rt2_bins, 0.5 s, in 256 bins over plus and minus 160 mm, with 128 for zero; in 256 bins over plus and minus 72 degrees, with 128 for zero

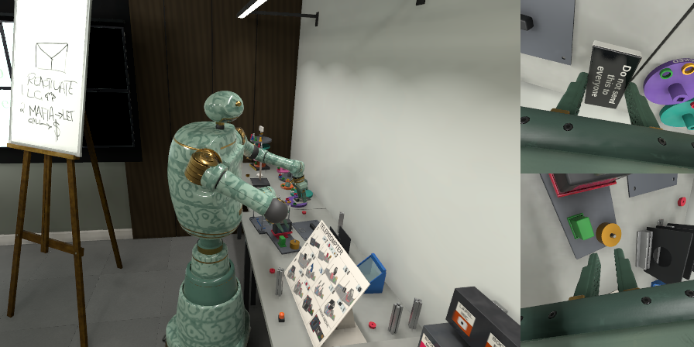R 349 79 132, 44 25 -87, 75 43 50, 20. L 417 475 120, 23 14 -96, -52 86 1, 51. Base. Camera 441 -1322 919, -15 93 -35, 98 17 4

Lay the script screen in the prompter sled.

0 128 128 128 128 128 128 208 69 75 172 128 128 127 159 128 128 128
